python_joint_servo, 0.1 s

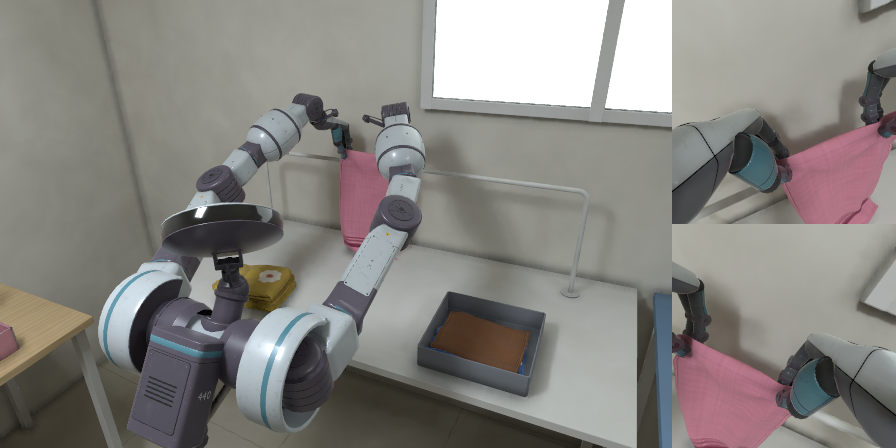R joints 138 6 -66 32 66 -70 29, 1079 -12 1195, 11 20 -97, 99 0 11, 0, tips 22 49 152, 30 66 154, 6 71 154. L joints 142 18 -78 33 83 -69 20, 1080 178 1199, 8 -22 -97, -100 0 -8, 0, tips 22 -49 152, 30 -68 154, 6 -66 156. Torso joints 296. Base. Camera -554 -666 1816, 79 43 -44, 46 -89 -4
right.servo_j([2.411, 0.100, -1.151, 0.567, 1.144, -1.230, 0.511])
right.gripper.move(0.000)
right.move_thumb(0.022, 0.049, 0.152)
right.move_index(0.030, 0.066, 0.154)
right.move_middle(0.006, 0.071, 0.154)
left.servo_j([2.470, 0.307, -1.361, 0.571, 1.452, -1.203, 0.343])
left.gripper.move(0.000)
left.move_thumb(0.022, -0.049, 0.152)
left.move_index(0.030, -0.068, 0.154)
left.move_middle(0.006, -0.066, 0.156)
torso.move(0.296)
base.move(0.000, 0.000, 0.000)

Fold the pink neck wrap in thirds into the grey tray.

right.servo_j([2.413, 0.101, -1.150, 0.568, 1.144, -1.232, 0.512])
right.move_thumb(0.023, 0.055, 0.150)
right.move_index(0.030, 0.062, 0.152)
right.move_middle(0.006, 0.069, 0.153)
left.servo_j([2.469, 0.305, -1.361, 0.566, 1.453, -1.210, 0.342])
left.move_thumb(0.022, -0.052, 0.151)
left.move_index(0.029, -0.064, 0.153)
left.move_middle(0.006, -0.061, 0.154)
